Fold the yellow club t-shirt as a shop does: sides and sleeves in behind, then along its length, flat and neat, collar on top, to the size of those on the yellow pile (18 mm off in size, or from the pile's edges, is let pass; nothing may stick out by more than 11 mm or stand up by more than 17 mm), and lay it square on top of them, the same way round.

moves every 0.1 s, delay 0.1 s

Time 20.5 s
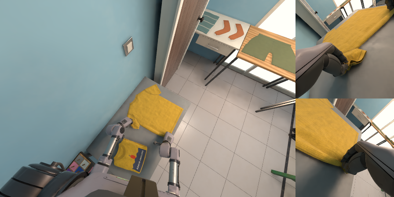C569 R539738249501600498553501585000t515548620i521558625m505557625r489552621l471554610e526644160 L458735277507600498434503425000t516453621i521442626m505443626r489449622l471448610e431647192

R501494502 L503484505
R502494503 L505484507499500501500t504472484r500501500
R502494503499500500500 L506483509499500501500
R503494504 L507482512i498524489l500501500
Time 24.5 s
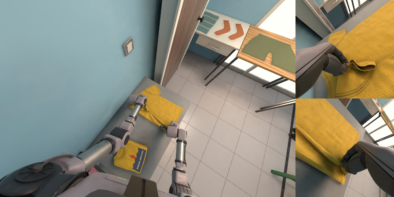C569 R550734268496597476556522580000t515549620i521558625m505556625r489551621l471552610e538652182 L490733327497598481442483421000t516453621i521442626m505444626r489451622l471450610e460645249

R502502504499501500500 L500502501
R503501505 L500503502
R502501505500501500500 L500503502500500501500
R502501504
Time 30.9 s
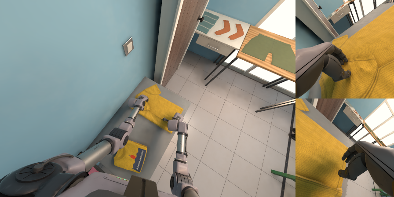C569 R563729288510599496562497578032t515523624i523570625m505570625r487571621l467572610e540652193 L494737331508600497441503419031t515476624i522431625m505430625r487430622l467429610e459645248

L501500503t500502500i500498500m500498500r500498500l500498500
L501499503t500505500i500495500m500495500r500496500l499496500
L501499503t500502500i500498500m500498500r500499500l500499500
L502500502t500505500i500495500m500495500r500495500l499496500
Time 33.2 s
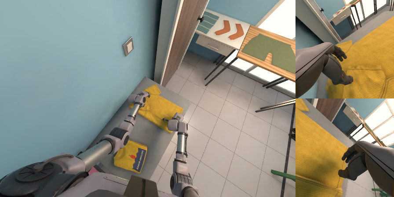C569 R563729288510599496562497578032t515523624i523570625m505570625r487571621l467572610e540652193 L496728335510599497441503419060t515491624i524416625m505416625r486415622l464416610e460645249

B527492501
B540489501
B550486501
B557484501
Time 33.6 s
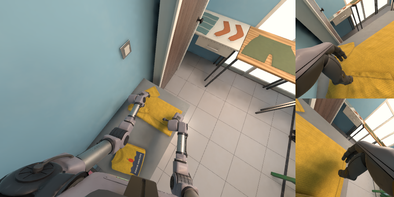C568 R568728296510599496561497579032t515523624i523570625m505570625r487571621l467572610e548651204 L500727343510599497442504419060t515491624i524416625m505416625r486415622l464416610e467644258

R501499501 B559483502
B557483502
B551485501
B541488501
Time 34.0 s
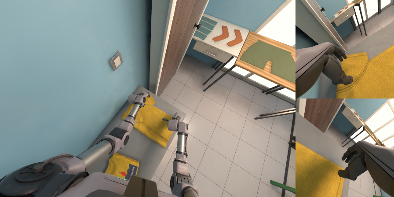C569 R567728296510599496561497579032t515523624i523570625m505570625r487571621l467572610e547652202 L500727343511599497442504419060t515491624i524416625m505416625r486415622l464416610e466644257

B530492501
B516496500
hold
hold
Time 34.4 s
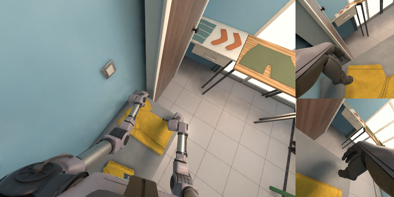C569 R563728289510599496563497578032t515523624i523570625m505570625r487571621l467572610e539651194 L496726337510599497440504420060t515491624i524416625m505416625r486415622l464416610e460643250

hold
hold
hold
hold
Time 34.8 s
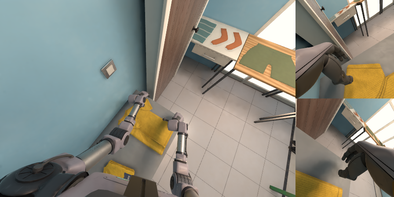C569 R563728288510599496563497578032t515523624i523570625m505570625r487571621l467572610e539651193 L496726336510599497440503420060t515491624i524416625m505416625r486415622l464416610e459643249

hold
R498500495500499501500 L501501500t501498500i500501500r500502500l500502500
R496501489500499502500 L501502499500500501500t501491500i500504500m500502500r500504500l501504500
R496502484499499502500 L502504498t500498500i500502500m500501500r500501500l500499500
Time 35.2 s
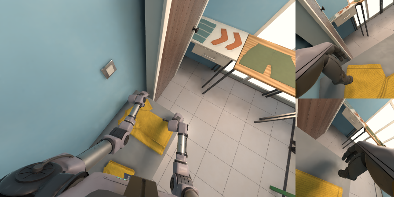C569 R562728286509600496562498579032t515523624i523570625m505570625r487571621l467572610e539651191 L496727336510599497440503420057t515489624i524417625m505416625r486417622l465418610e460643249

R495502483499498503500 L502505498499500501500t500496500i500504500m500504500r500503500l500501500
R495502484500498504500 L502504498499500502500t500498500i500504500m500505500r500504500l501503500
R494503483500498504500 L503505498t500496500i500505500r500505500
R495504484499497504500 L503506497500499502500t500496500i500505500m500505500r500505500
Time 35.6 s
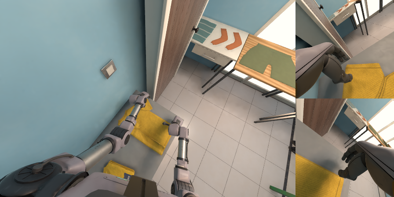C569 R559729280505600495560501580032t515523624i523570625m505570625r487571621l467572610e540651186 L497729335508600496440501420049t515485624i523421625m505420625r486420622l465420610e461643250

R495505486499497504500 L502506499500499502500t500496500i500505500m500505500r500505500l500502499
R497505490499498504500 L502506499t500497500i500504500m500505500r500505500l501502499
R497506492499499503500 L501505500499500501500t500499500i500501500m500501500l501503500
R497506494500499502500 L500506500t500489498i500505499m500502499l501504500
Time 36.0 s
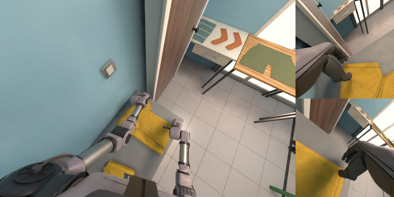C569 R557731274499600494557506582032t515523624i523570625m505570625r487571621l467572610e541650180 L497732335506600495441499419039t515481624i523427625m505426625r487427622l466423609e462641252

R498506496 L501505500t499500500i500501500m500501500l500502500
R499506497 L500505499t500498500i500501500m500501500l500502500
R500506498 L500505500t501489498i500506499m500504500l500501500
R500505499 L500504501t500501501i500499501m500500501
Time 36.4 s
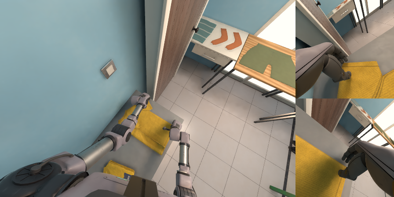C569 R557734272498600494556506582032t515523624i523570625m505570625r487571621l467572610e541650180 L498734334505600495441499419031t515475624i523430625m505428625r487427622l466426609e462640254

R500504500 L500503500i500498501m500500501
R500503500 L500502499
hold
hold
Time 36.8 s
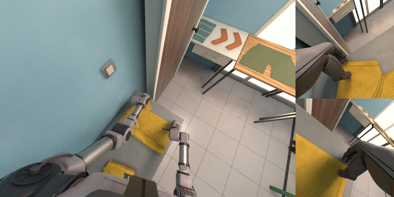C569 R557735272498600494556506582032t515523624i523570625m505570625r487571621l467572610e542650180 L498735334505600495441499419035t515478625i523428626m505428626r487427622l466427609e462640255

hold
R500501500 L500502500
R500504500 L500505500
R500506500 L500506500
R500506501 L500506501
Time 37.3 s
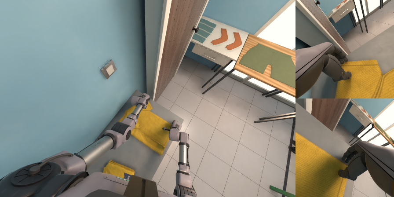C569 R557737272498600494556506582032t515523624i523570625m505570625r487571621l467572610e542650181 L498736335505600495441499419035t515478625i523428626m505428626r487427622l466427609e463639257

R500506500 L500507500
R500505499 L500506499m500499500
Ri500503501 Lm500497501
Rt500501500m500502500 L498503497t500498499m500496501
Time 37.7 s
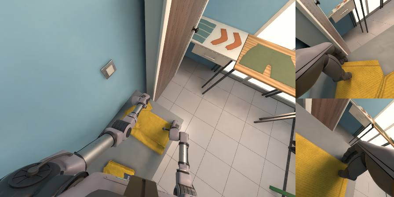C569 R557737273498600495556505582031t515522624i522568624m505569625r487571621l467572610e542650181 L498737335505600495441499419036t515480625i523428626m505431624r487427622l466427609e463638259

R499503497i500504501 Lm500495502
Ri500505502 L498502497m500495502
R499503498 Lt501498500
Ri500505502 Lm500495502
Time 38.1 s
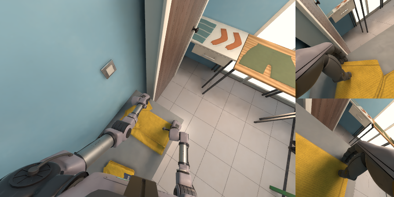C569 R557737273498600495556505582031t515523624i522568625m505571625r487571621l467572610e542650181 L498737335505600495441499419035t515479624i523428626m505429624r487427622l466427609e463638258

R499503498i501506501 Lm500495502
Ri501507501 Lm500494503
hold
Ri501507501
Ri501508501
R499503498t500501500i500502500r500498500l500498500 Lt500499500i500502500m500498501r500503500l501503500
R498503497t500506499i500498500m500499500r501494500l501494500 L498503497t500492499i500506499m500501500r501506500l501507500
R498502496t501515496i499492498m500497499 L497502496t501480495i499511497m500504499r501506500
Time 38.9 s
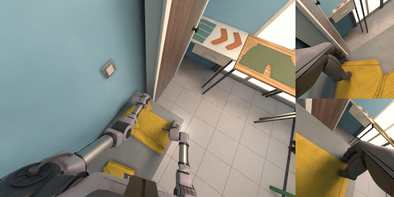C569 R557737273498600495556505582031t515524624i522569625m505571625r487570621l467571610e542650181 L498737335506600495441500419034t515478624i523429626m505429625r487429622l467428609e463639258

Rt503527491i499485496m500493498 L497502495t503468489i499517495m500508498r500505500l501505500
R497502496t503525491i499485496m500493498r500497500l501497500 L497503495t504467485i499518494m500511497r500504500l501503500
R498501497t503526487i499485494m500491497r500497500 L498502496t503479490i499513496m500509498r500504500l501504500
R498501497t502519491i499487495m500492498r500496500l501497500 L498502497t501489495i499511497m500507499r500505500l501504500
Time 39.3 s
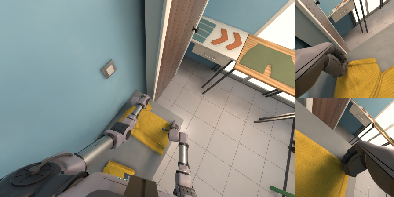C569 R556738272498600494556506582000t517547618i521558623m505564623r488564621l468565610e541650180 L497737333505600495441499419000t517450616i521443622m505438622r488436622l468435609e462639256

R498502497t502514494r500496500l501496500 L498502497t501492497i499509497r500505500l501504500
R499503498t503513494i499485495m500494499r500496500l501496500 L498503497t501493497i499510497r500505500l501505500
R499504497t503509496i499488497r500496500l501496500 L497504496t501497500i499508498m500502501r500505500l501505500
R498504496m500495499r500496500l501496500 L497504495
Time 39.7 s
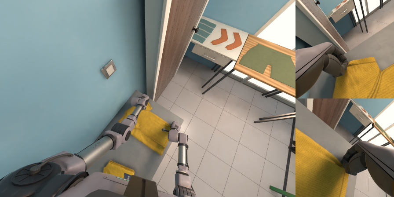C569 R555738271498600495556505582000t515552617i521555623m505559623r488559621l469560610e541650180 L497738333505600495441500419000t516450617i521444623m505443622r488441622l469441609e462640255

R497504495t503508497r500497500 L496504494t501498500i499507498r500503500
R497504494t503510496i499488496m500495499r500497500l501497500 L496504493t502491496i499511496m500503500r500503500l500502500
R496504493t503509496i499488496 L495504493t502492497
Rt504516491i499484493m500493498r500498500l500498500 L496505493t503483491i499516493m500506499l500502500
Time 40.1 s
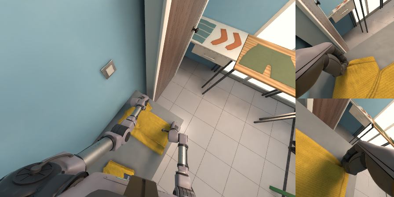C569 R555738271499600495556505582000t515552618i521556624m505558624r489555622l470556610e540650179 L496738332506600496441500419000t515450618i521444624m505445622r489445622l470444609e461641253

R496505493i499483492m500492497r500498500l500498500 L496505493t504482489i499517492m500506498r500501500
Rt505519489i498482492 L496504493t504481489i499518492m500506498r500501500l500501500
R497504494i498481492m500491497 Lm500506498l500501500
Rr500499500 Lt504481489i498518492m500507498r500501500l500501500
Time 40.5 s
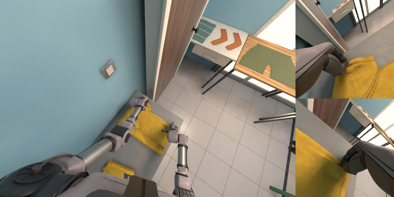C569 R555737270499600495556505582000t515553618i521555625m505558624r489553622l470554610e540650178 L495738331506600496441500419000t515448618i521444624m505445623r489447622l470445609e461642252

Rt505519488i498480491l500499500 Li498519492r500501500l500502500
Rt505520488m500490496r500498500l500498500 Lr500502500
Rt505521488 Lt505480488i498519491m500507497
R498504495 Li498519491m500508497l500501500
Rt505521487i498480490
Ri498479490r500499500
R498504495m500489495l500499500 Li498520491
hold
R498503495 L497502495
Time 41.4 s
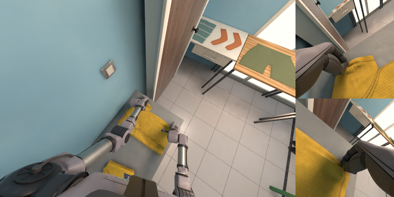C569 R554737270499600495556505582000t515553619i521555625m505557625r489550622l471552610e540650178 L495738331506600496441500419000t515448618i521445625m505446623r489449622l471448609e461642252

R498501495 L497497495t505479487r500501500
R498499495 L497492495l500501500
R499497497t505522486 L499487497
R500495499 L498484497
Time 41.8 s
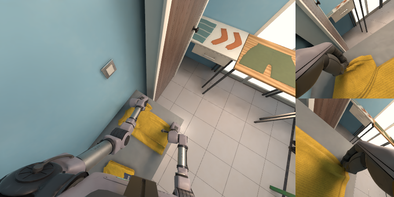C569 R554737269498600494556506582000t515553619i521555625m505557625r489550622l471552610e540650178 L494735330505600495441499419000t515448618i521445625m505446623r489449622l471448609e460643249

R499495498 L497484495
R498494497 L496484493501500499500
R498496497501500500500 L496487494t500511506i500502501m500500502r500504500l501503500
L498493497t500509506i500504501m500502502
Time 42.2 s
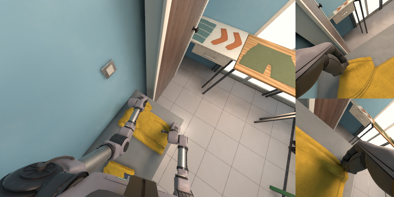C569 R553734268498600495556505582000t514553619i521555625m505557625r489550622l471552610e539649175 L493728327506600496441500419000t515450619i521445626m505446624r489450622l471449609e459646240

R500499500 Lt500507505i499506500
Lt501499500i499508497m500501499r500497499l499497500
Lt501494498i499508497m500503499l499497500
R500500500 Lt501497499i500505498m500502499
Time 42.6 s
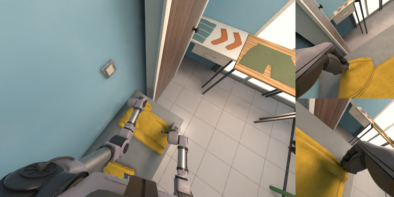C569 R553734268498600495556505583000t514553619i521555625m505557625r489550622l471552610e538649175 L493727327506600496441500419000t515456623i521447626m505447625r489451621l471449609e459646239

L500500500
L500500501t501499500i500504499m500501500r500499501l500499500
L500500502t500501500i500502499l500499500
L500500503t500506500i500497499m500497500r500495500l499495500
L500500503501500500500i500496500m500498499r500497500l499497500
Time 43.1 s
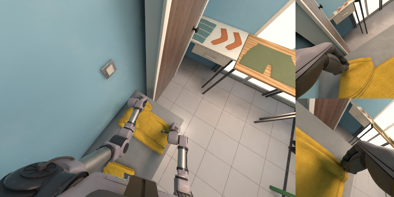C569 R553734268498600495556505583000t514553619i521555625m505557625r489550622l471552610e538649175 L493727328506600496441500419000t514457624i521447626m505448626r489449622l471447609e459646240

L500501502i500497500m500497500r500496500l499496500
L500501502t501502501i500499500
L500501502500500499500t501504500i500497499m500495500r500495500l499495500
L500500503501500499500t500502501i500498500m500498500r500498500l500498500
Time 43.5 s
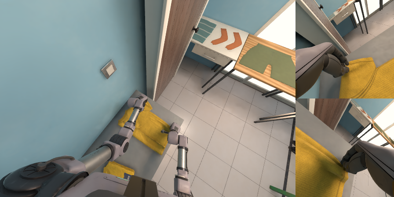C569 R553734268498600495556505582000t514553619i521555625m505557625r489550622l471552610e538649175 L493727329506600497441501419002t515462624i521444626m505445625r488445622l470443609e459646241

L500500503t500504500i500496500m500496500r500496500l499496500
L500500503t500501500i500499500m500499500r500499500l500499500
L500501503t500504500i500496500m500496500r500496500l499496500
L499501503t500501500i500499500m500499500r500499500l500499500
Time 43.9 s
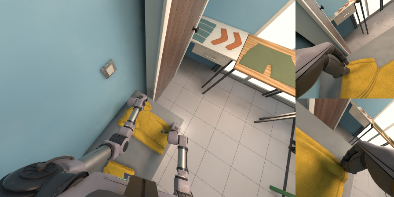C569 R553734268498600495556505582000t514553619i521555625m505557625r489550622l471552610e538649175 L493727330507600497441502419009t515466624i522441625m505441625r488441622l469439609e459646242

L499501503501500500500t500504500i500497500m500496500r500496500l499497500
L500501502t500501500i500499500m500499500r500499500l500499500
L500501502t500504500i500496500m500496500r500496500l499497500
L500501503t500506500i501494500m500494500r499494500l499494500
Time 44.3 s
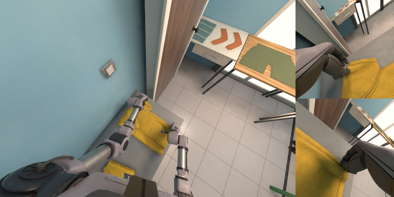C569 R553734268498600495556505582000t514553619i521555625m505557625r489550622l471552610e538649175 L493728331507600498441503419015t515469624i522438625m505438625r488437622l468437609e458645243

L499503503t500509500i501491500m500491500r499491500l498491500
L499505503500500499500t500511500i501489500m500489500r499490500l498490500
L500507503r499492500
L500508503l499496500
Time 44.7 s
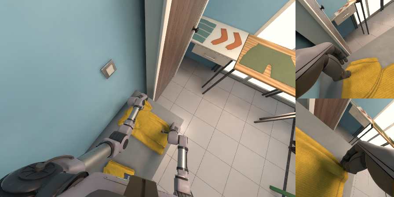C569 R553734268498600495556505582000t514553619i521555625m505557625r489550622l471552610e538649175 L492729333508600498441503419036t515479624i523427625m505427625r487427622l466426609e458645246

L500509502
L500509501
L500509500
L500509499
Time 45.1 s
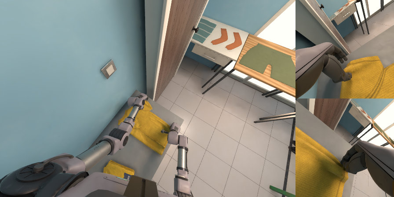C569 R553734268498600495556505582000t514553619i521555625m505557625r489550622l471552610e538649175 L492733334508600498441503419042t515482624i523425625m505425625r487424622l466424609e458644249

L500506500
hold
L500500500
hold
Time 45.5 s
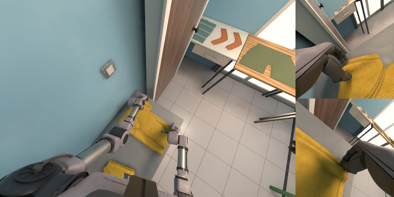C569 R553734268498600495556505582000t514553619i521555625m505557625r489550622l471552610e538649175 L492735334508600498441503419042t515482624i523425625m505425625r487424622l466424609e458643251

hold
hold
L500501500
L500503500
L500505500
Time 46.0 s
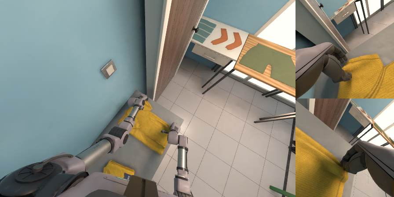C569 R553734268498600495556505582000t514553619i521555625m505557625r489550622l471552610e538649175 L492735333508600498441503419042t515482624i523425625m505425625r487424622l466424609e458643251

L500507500
L500507500
L500506499
hold
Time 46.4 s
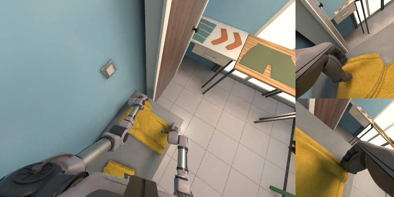C569 R553734268498600495556505582000t514553619i521555625m505557625r489550622l471552610e539649175 L493737334508600498441503419045t516484624i523425625m505425625r487424622l466424609e459642253

L499504497t499497500
L499503497t499496500
L500502497
Lt499496500
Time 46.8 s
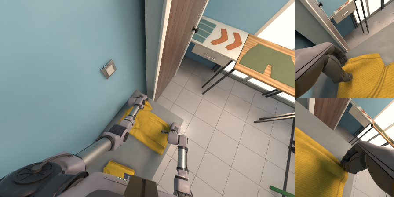C569 R553734268498600495556505583000t514553619i521555625m505557625r489550622l471552610e538649175 L492737334507600498441502419044t516483624i523425625m505425625r487424622l466424609e459642253

L500502498t499496500
hold
L500502499501500500500
Lt499497500
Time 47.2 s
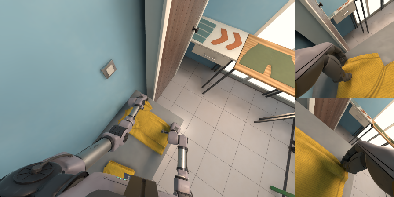C569 R553734268498600495556505582000t514553619i521555625m505557625r489550622l471552610e538649175 L492737334507600498441503419042t515482624i523425625m505425625r487424622l466424609e459642253

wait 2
Li500502500m500502500r500502500l500502500
L499502498t500492499i500504500r501506500l501505500
L499502498501500499500t501479496i499510499m500505499l501505500
L499501498t503466489i499517496m500509497r500505500l501505500
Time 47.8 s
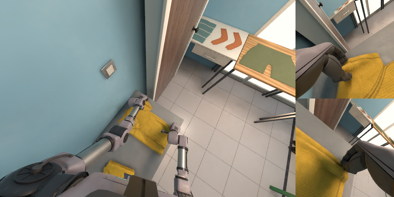C569 R553734268498600495556505583000t514553619i521555625m505557625r489550622l471552610e538649175 L492737333507600498441503419037t515479624i523427625m505426625r487428622l467427609e458643252

L499501498501500499500t504462485i498520494m500512497r500504500l501504500
L499501499501500499500t503477490m500510498r501506500l501506500
L499502498501500499500t501492498i499509498r501506500l501506500
L499502498501500499500t501497500i499508498m500503500r501506500l501506500
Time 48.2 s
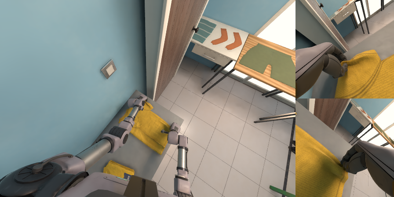C569 R553734268498600495556505583000t514553619i521555625m505557625r489550622l471552610e538649175 L492737333508600499441504419000t516452617i522438623m505437622r487433622l468432609e458643251

L499503498501500499500t500501502i499507499m500502501r500505500l501505500
L498503498t500503502i500505499r500504500l501504500
L498503498501500499500t500502502i500506499r500503500
L498503497501500499500t500502502r500503500l500502500
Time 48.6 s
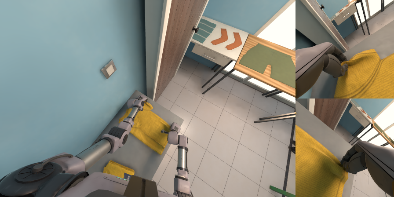C569 R553734268498600495556505583000t514553619i521555625m505557625r489550622l471552610e538649175 L492738332510600501441506419000t516453619i522439624m505439623r488440622l469439609e457644250

L497503496501500500500t501497499i499507498m500503500
L497503496501500500500t502489495i499512496m500505499l500502500
L497503496501500499500t503482491i499516494m500507498r500501500
L498503496501500499500t503478488i498519493m500508497
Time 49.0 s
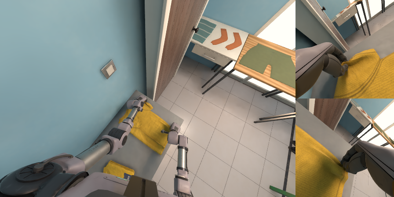C569 R553734268498600495556505583000t514553619i521555625m505557625r489550622l471552610e538649175 L491738332511599503441509420000t516454619i522440624m505440624r488442622l469441609e456644249

L498503496501500499500t503477487i498519492m500508497r500501500l500501500
L498503496501500499500i498521492m500509497r500502500l500502500
L498503496501500499500t504477487
L498503496501500499500r500502500
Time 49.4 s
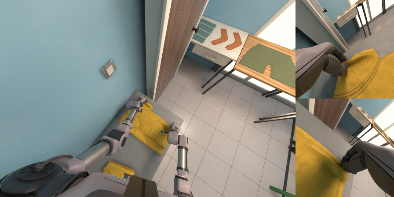C569 R553734268498600495556505583000t514553619i521555625m505557625r489550622l471552610e538649175 L491738332513599506442513420000t516452619i522439625m505441624r488444622l470443609e455645247

Lt504476486i498522491m500510496r500502500l500502500
L499504497500501500500
hold
L499503497i498523490m500510496
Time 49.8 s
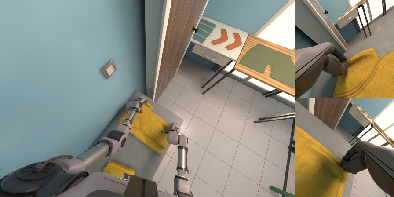C569 R553734268498600495556505583000t514553619i521555625m505557625r489550622l471552610e538649175 L491738331514599507441514420000t516452620i522439625m505442624r489446622l470445609e455645247

hold
Lt504476486
Lr500501500
hold
Lm500511496
L499502497
L499497497
L499493497l500501500
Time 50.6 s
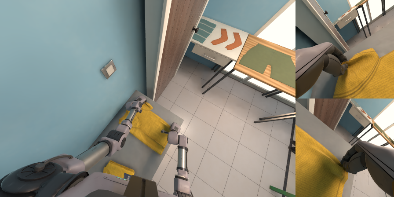C569 R553734268498600495556505583000t514553619i521555625m505557625r489550622l471552610e538649175 L490738331514599507441514420000t516452620i522439625m505442625r489447622l470445609e454646245

L500488498t504475485
R500499500 L499486498
R500498500 L497485496
R499496499 L496485494
